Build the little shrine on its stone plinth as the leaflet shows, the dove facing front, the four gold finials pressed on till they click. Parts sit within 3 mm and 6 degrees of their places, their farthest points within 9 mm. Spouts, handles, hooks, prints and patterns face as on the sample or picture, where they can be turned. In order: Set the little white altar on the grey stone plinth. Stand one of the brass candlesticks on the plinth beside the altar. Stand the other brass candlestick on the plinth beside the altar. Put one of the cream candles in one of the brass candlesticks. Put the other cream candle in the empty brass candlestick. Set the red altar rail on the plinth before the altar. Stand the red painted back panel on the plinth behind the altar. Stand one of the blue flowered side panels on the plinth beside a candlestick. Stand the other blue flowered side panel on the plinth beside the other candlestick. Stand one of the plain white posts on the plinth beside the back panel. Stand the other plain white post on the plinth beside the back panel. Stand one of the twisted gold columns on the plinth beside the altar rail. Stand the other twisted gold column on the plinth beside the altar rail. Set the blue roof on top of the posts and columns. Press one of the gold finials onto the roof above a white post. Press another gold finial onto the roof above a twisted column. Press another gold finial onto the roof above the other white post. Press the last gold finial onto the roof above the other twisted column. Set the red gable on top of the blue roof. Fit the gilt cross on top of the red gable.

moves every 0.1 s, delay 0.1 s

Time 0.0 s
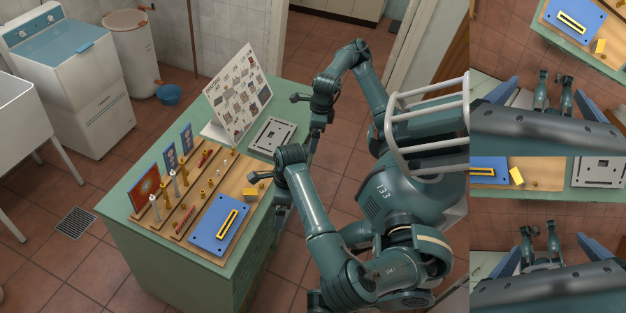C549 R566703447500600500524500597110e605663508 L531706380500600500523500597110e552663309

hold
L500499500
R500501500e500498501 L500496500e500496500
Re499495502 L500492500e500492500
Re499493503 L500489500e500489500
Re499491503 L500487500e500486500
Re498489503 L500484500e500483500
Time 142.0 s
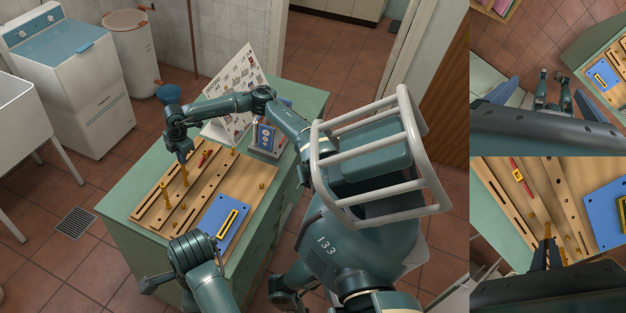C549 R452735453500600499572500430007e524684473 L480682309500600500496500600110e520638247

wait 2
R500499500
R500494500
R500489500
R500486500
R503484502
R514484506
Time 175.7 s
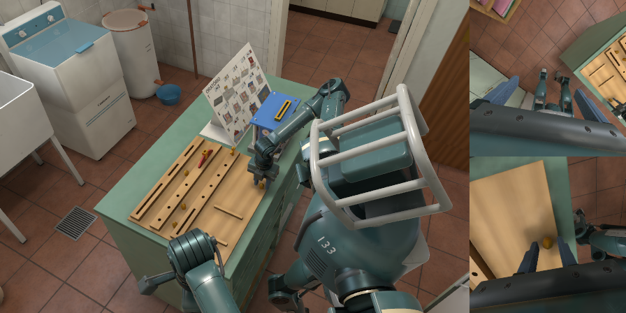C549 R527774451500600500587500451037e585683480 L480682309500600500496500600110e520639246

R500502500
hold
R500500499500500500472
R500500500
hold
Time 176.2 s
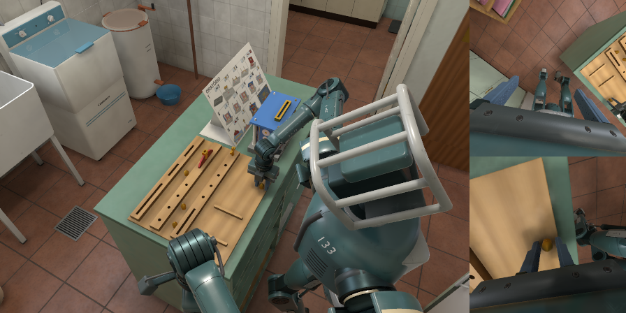C549 R527774451500600500587500451022e585683481 L480682309500600500496500600110e520639246

hold
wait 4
R500499500
R500494500
R500487502
R500477511
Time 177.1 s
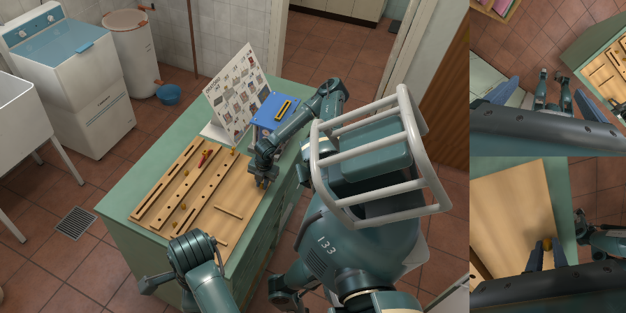C549 R527772452500600500587500451019e587683480 L480682309500600500496500600110e520639246

R499467520
R500460528
R500458532
R500457535e521500491
R500457536e515503493
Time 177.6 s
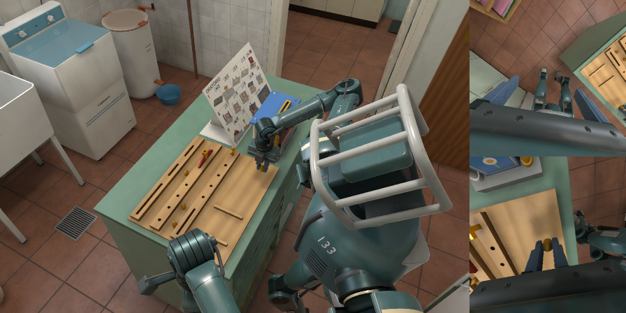C549 R527753464500600500587500451019e600681474 L480682309500600500496500600110e520639246

R501458538e510502495
R502460540e505500498
R503464543e501500500
R505469545
R507474548
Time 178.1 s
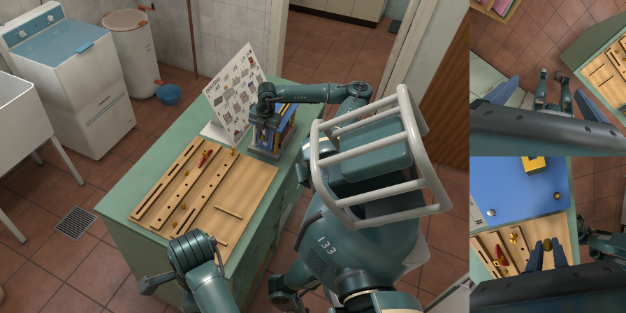C549 R529732484500600499587500451019e603681473 L480682309500600500496500600110e520639246

R509480551
R511486553e493499504
R513491554e490499505
R514495555e490499505
R514496555e485498507
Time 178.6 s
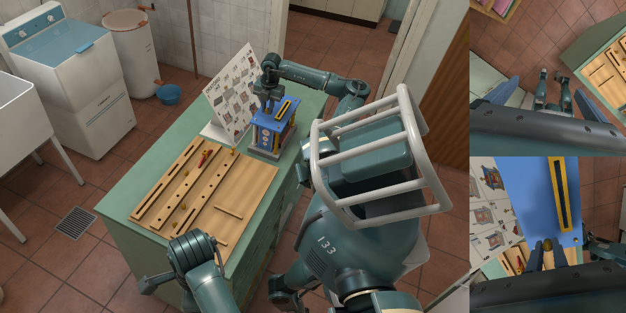C549 R536723511499600498587500451019e599679475 L480682309500600500496500600110e520639246

R513497554e480497509
R513498553e476498510
R512501547
R510503539
R508505529
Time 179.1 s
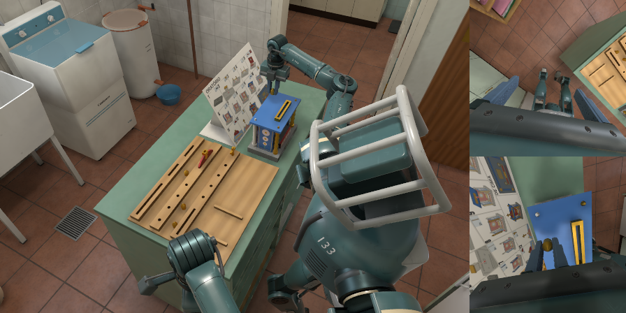C549 R543723537498600498587500451019e587678480 L480682309500600500496500600110e520639247

R505507521
R503508514501500499500
R502507508
R501505504
R500504502
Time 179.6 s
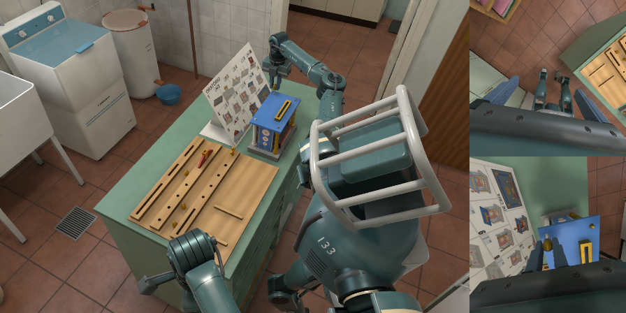C549 R546726546499600499587500451019e582678481 L480682309500600500496500600110e520639247

R500503501
R500503500
hold
hold
hold
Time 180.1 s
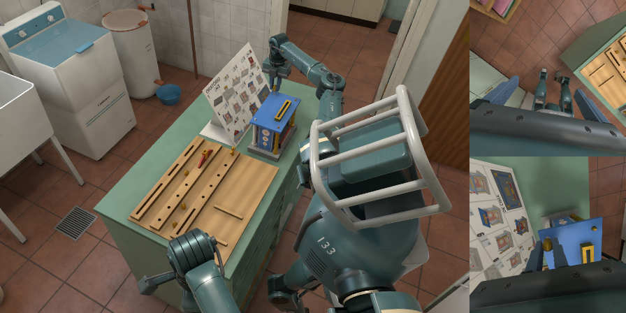C549 R545727546499600499587500451019e582678481 L480682309500600500496500600110e520639247

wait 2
R500501500
R500503500
R500505500
R500505500
R500505500
R500505499
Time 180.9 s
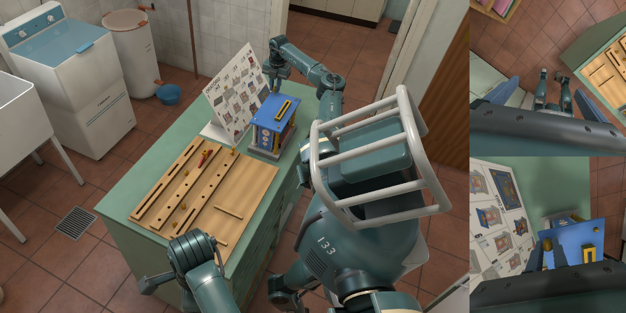C549 R545729546499600499587500451019e582679481 L480682309500600500496500600110e520639247

R500506499
R500506500
R500506501
R500505500
R500506500
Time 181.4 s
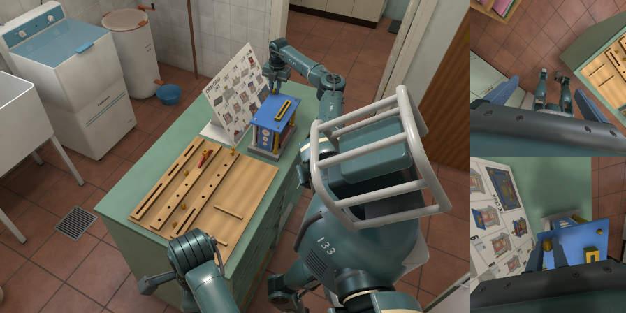C549 R545732546499600499587500451019e582679481 L480682309500600500496500600110e520639247

R500508500
R500510501
R500512501
R501512501
hold
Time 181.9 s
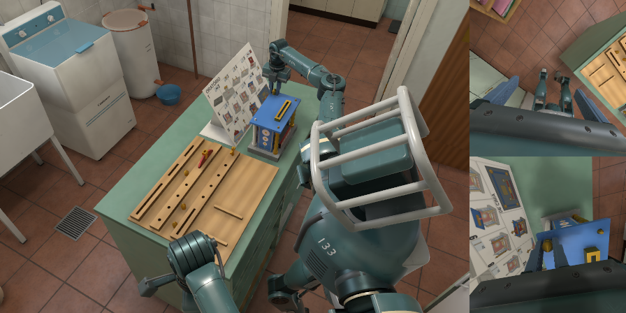C549 R545733546499600499587501451020e583679481 L480682308500600500496500600110e520639246

hold
hold
R500504501
R500499501
hold
hold
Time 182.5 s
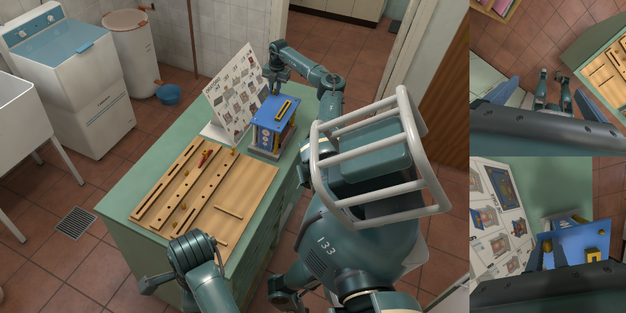C549 R545733546499600499587500451019e583679481 L480682309500600500496500600110e520639247

hold
R500499500
R500499500500500500513
hold
hold
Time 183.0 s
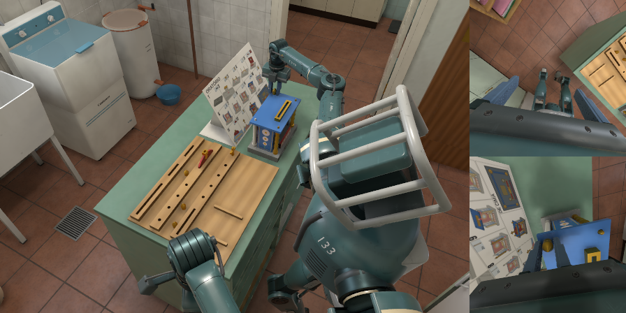C549 R545733546499600499587500451032e583679481 L480682309500600500496500600110e520639247

hold
R500499501
R500493500
R500486500e500501500
R499477499500501500500
R495473495500502500500
